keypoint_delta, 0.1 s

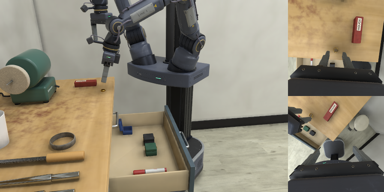R -203 171 1133, 0 100 0, -77 0 63, 110. L -180 305 937, -29 96 -2, -8 -1 100, 42. Camera 647, -1 39 92, 100 3 0

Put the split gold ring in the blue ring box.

R500500500 L499505500498500498498499498
